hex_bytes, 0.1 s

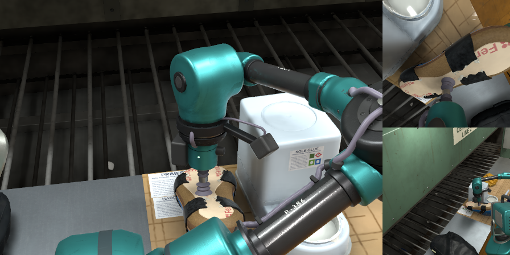R 9 538 600, 0 99 -14, -29 -13 -95, 0. Camera 609, -1 57 82, 100 1 0

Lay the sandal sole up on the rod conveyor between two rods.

8018067CB8397E57FFFFF
